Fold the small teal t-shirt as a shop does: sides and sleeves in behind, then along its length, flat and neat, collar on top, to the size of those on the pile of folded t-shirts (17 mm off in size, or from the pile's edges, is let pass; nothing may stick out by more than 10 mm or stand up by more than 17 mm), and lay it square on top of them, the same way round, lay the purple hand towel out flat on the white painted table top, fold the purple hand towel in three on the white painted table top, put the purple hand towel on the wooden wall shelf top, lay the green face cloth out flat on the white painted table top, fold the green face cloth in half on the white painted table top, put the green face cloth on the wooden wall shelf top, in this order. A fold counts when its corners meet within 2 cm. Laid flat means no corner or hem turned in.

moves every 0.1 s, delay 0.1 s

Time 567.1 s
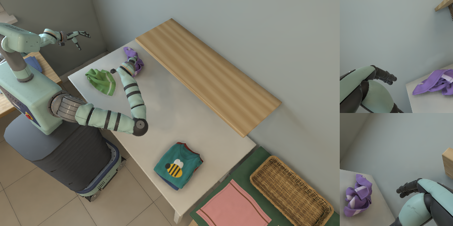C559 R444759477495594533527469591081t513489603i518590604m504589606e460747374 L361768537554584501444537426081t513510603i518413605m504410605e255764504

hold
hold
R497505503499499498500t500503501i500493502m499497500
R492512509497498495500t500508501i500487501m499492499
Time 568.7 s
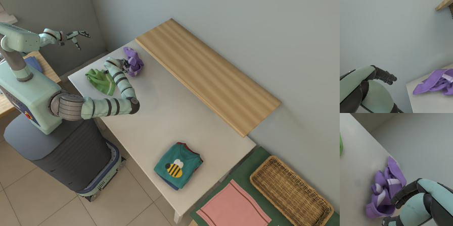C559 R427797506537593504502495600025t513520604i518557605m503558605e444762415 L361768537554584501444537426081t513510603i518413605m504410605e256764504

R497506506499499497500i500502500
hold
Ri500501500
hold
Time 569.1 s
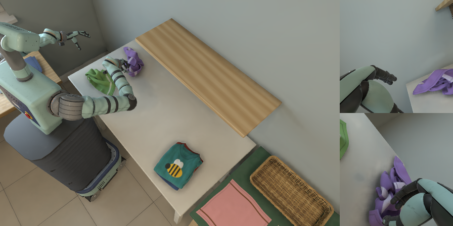C559 R426800508541591503500497600024t513521605i518558605m503557605e443763418 L361768537554584501444537426081t513510603i518413605m504410605e256764504

hold
R501502499500502501500
R502505499500504501500
R503507498501506501500
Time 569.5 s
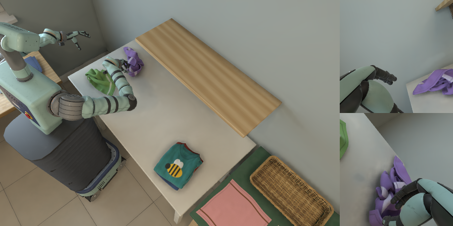C559 R427801508540592502502497600024t513521605i518558605m503557605e442764418 L361768537554584501444537426081t513510603i518413605m504410605e256764504

R505510497501508502500
R506511498500508502500
R505511499500507501500
R505512498
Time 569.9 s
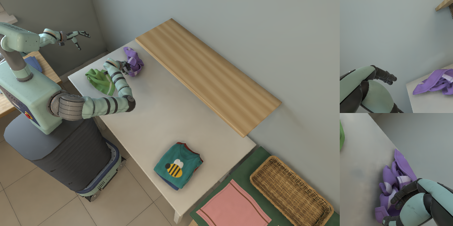C559 R429806508538593498513497599024t513521605i518558605m503557605e440767418 L361768537554584501444537426081t513510603i518413605m504410605e256764504

R505511498
R504508499
R503505499
hold
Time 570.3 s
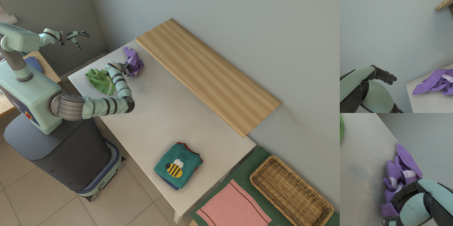C559 R431811508538593497515497599024t513521605i518558605m503557605e439768417 L361768537554584501444537426081t513510603i518413605m504410605e256764504

hold
R500499499
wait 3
Rt500506500i500496500m500495500
R500499499
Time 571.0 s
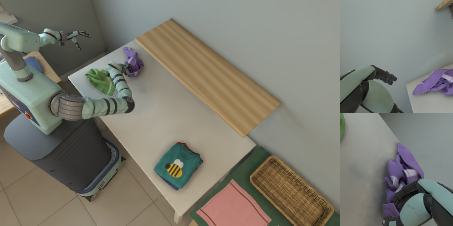C559 R431811508538593498515496599023t513522605i518557605m503557605e439768417 L361768537554584501444537426081t513510603i518413605m504410605e256764504

R501499500500501501500i500496500m500495500
R501499500t500505500i500496500m500495500
R500499500t500505500i500496500m500495500
Rt500505500i500496500m500495500
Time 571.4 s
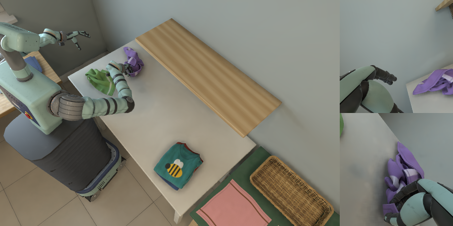C559 R431811508537593497516497599010t513529605i518552605m503550605e439768417 L361768537554584501444537426081t513510603i518413605m504410605e256764504

Rt500505500i500496500m500494500
Rt500505500i500496500m500495500
Rt500505500i500495500m500494500
Rt500506500i500495500m500494500
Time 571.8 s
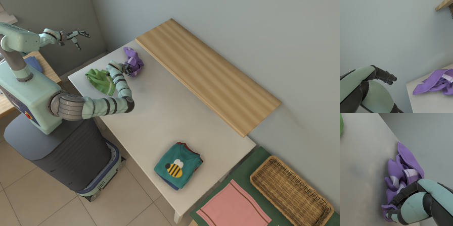C559 R431811508537593497516497599001t513533605i518548606m503545606e439768417 L361768537554584501444537426081t513510603i518413605m504410605e256764504

Rt500508499i500494500m500493499
Rt500507499i500494499
Rt500504498i500493498m501496498
Rt500511497i499495498m501494497
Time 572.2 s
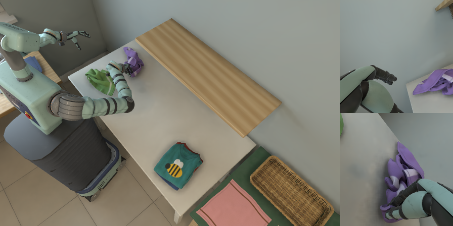C559 R431811508537593497516497599000t513532606i519544606m503543607e439768417 L361768537554584501444537426081t513510603i518413605m504410605e256764504

Rt501518494i499492497m501492496
Rt502525491i498489495m501491495
Rt502526491i498487495m501490495
hold
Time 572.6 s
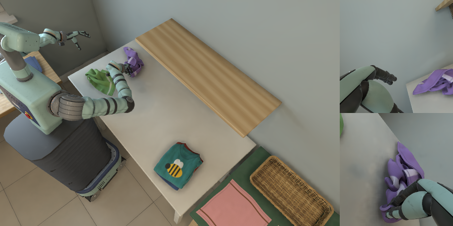C559 R431811508537593497516497599000t513534606i517544606m504543607e439768417 L361768537554584501444537426081t513510603i518413605m504410605e256764504

hold
hold
R501490498501500502500
R503480497502501505500
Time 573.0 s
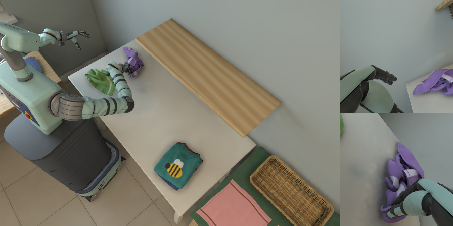C559 R431810508536593498516496599000t512534606i516544606m503543607e440767417 L361768537554584501444537426081t513510603i518413605m504410605e256764504

R504470495503501508500e513489494
R505463493503501510500
R506459492503502512500
R506458491503503513500
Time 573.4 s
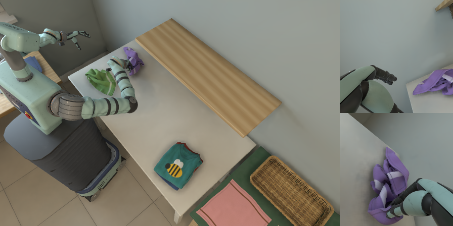C559 R433795506522598501519494598000t512534606i516544606m503542607e446762414 L361768537554584501444537426081t513510603i518413605m504410605e255764503

R506459489504503514500
R507459488505503516500
R506460487506503517500
R506461485506503517500
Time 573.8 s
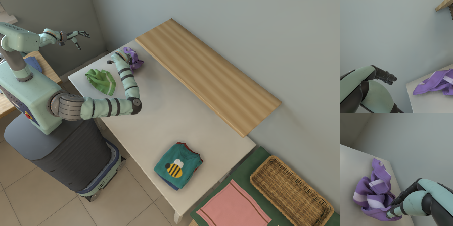C559 R435778502499600508525492597000t512534606i516544606m503542607e452757408 L361768537554584501444537426081t513510603i518413605m504410605e255764503

R506462484506503517500
R505463483506503517500
R504462483506504517500
R504461484506504516500
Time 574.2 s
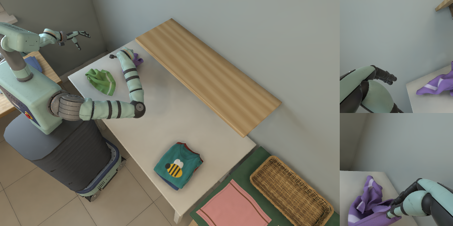C559 R436761495475595518532491594000t512534606i516544606m503542607e457752399 L361768537554584501444537426081t513510603i518413605m504410605e255764503

R504461484506503515500
R503462483506503514500
R502461482506504514500
R502463483506504513500
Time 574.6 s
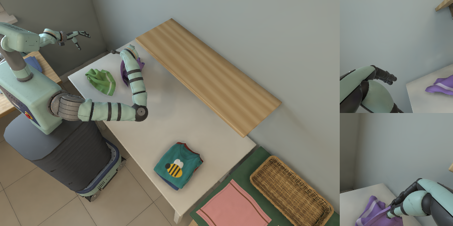C559 R437744488456585528539490591000t512534606i516544606m503542607e461747391 L361768537554584501444537426081t513510603i518413605m504410605e256764504

R501477489504502508500
R500492496
hold
hold
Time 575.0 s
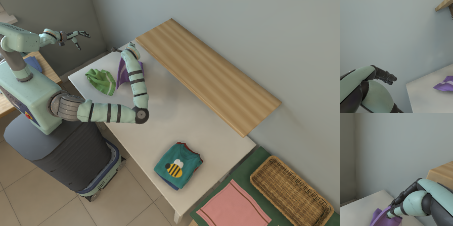C559 R437739486451581532542490590000t512534606i516544606m503542607e461745388 L361768537554584501444537426081t513510603i518413605m504410605e256764504

R499499499
hold
hold
R499499498
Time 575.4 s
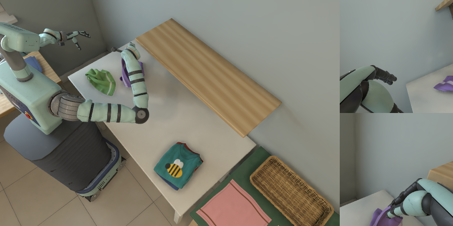C559 R437739486451581532542490590000t512534606i516544606m503542607e461745388 L361768537554584501444537426081t513510603i518413605m504410605e256764504

hold
hold
hold
hold
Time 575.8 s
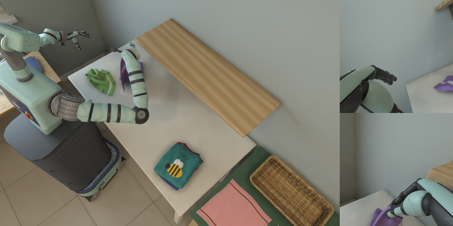C559 R437739486451581532542490590000t512534606i516544606m503542607e461745388 L361768537554584501444537426081t513510603i518413605m504410605e256764504

hold
hold
hold
hold
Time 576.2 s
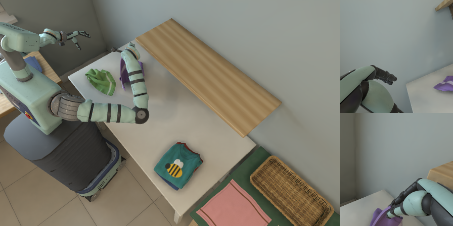C559 R437739486451581532542490590000t512534606i516544606m503542607e461745388 L361768537554584501444537426081t513510603i518413605m504410605e256764504

hold
hold
hold
hold
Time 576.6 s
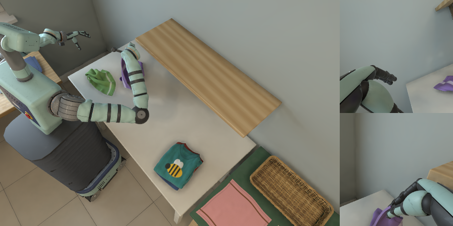C559 R437739486451581532542490590000t512534606i516544606m503542607e461745388 L361768537554584501444537426081t513510603i518413605m504410605e256764504

hold
hold
hold
hold
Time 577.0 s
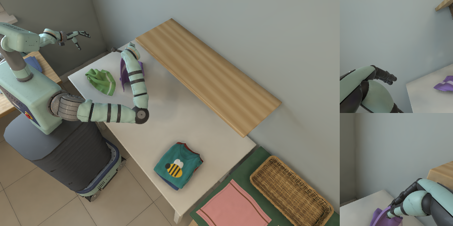C559 R437739486451581532542490590000t512534606i516544606m503542607e461745388 L361768537554584501444537426081t513510603i518413605m504410605e256764504

hold
hold
hold
hold
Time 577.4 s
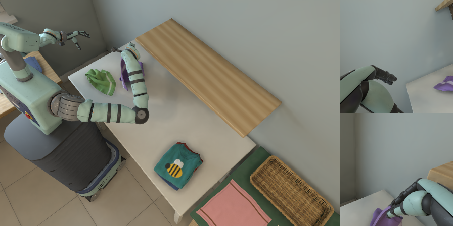C559 R437739486451581532542490590000t512534606i516544606m503542607e461745388 L361768537554584501444537426081t513510603i518413605m504410605e256764504

hold
hold
hold
hold
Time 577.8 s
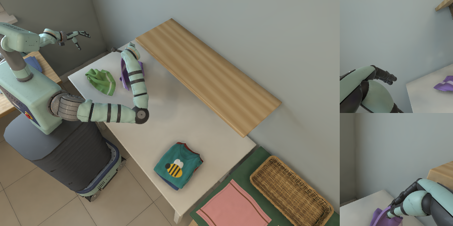C559 R437739486451581532542490590000t512534606i516544606m503542607e461745388 L361768537554584501444537426081t513510603i518413605m504410605e256764504

hold
hold
hold
hold
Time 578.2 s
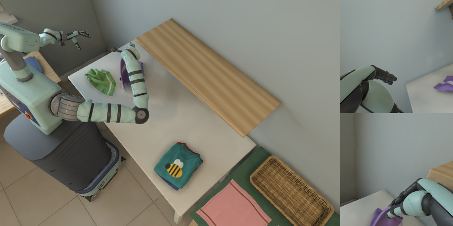C559 R437739486451581532542490590000t512534606i516544606m503542607e461745388 L361768537554584501444537426081t513510603i518413605m504410605e256764504

hold
hold
hold
hold
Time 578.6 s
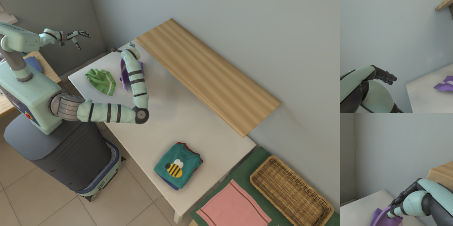C559 R437739486451581532542490590000t512534606i516544606m503542607e461745388 L361768537554584501444537426081t513510603i518413605m504410605e256764504

hold
hold
R498494492501500502500
R497488485502501504500e500501489
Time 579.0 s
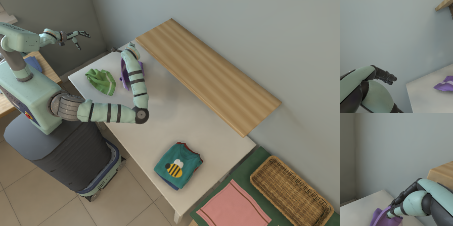C559 R437738485450580532542490590000t512534606i516544606m503542607e461745387 L361768537554584501444537426081t513510603i518413605m504410605e256764504

R496482479503502506500
R496477476504502508500
R497472476504502509500
R499468478504502509500
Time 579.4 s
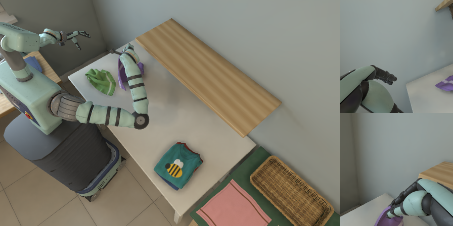C559 R435729475443572539546489588000t512534606i516544606m503543607e462743378 L361768537554584501444537426081t513510603i518413605m504410605e255764503

R500465481504501509500e502489488
R501463483504501509500e502489491
R502462486504502509500e502487493
R502462488504502509500e502486495
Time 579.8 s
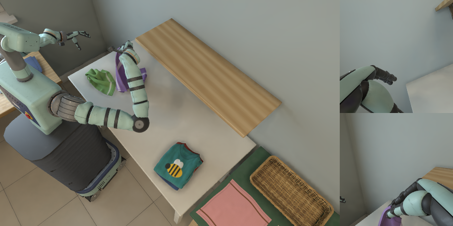C559 R436713468435561544550491586000t512534606i516544606m503543607e463737373 L361768537554584501444537426081t513510603i518413605m504410605e256764504

R503462490504502509500e502484498
R503462492503503508500e503483500
R503461493503503507500
R502461494503503507500
